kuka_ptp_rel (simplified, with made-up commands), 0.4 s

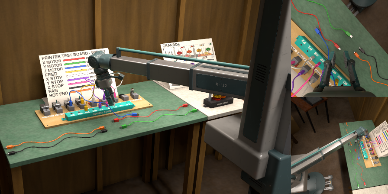R joints -28 86 189 186 -9 -101 -21, 751 326 923, -16 -26 -95, -75 66 -5, 24. Torso joints 708. Base. Camera -798 1046 1691, 79 -47 -40, -49 -87 4

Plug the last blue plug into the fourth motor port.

PTP_REL {A1 0.92, A2 -4.29, A3 5.9, A4 6.0, A5 -18.06, A6 -4.04, A7 -20.96}
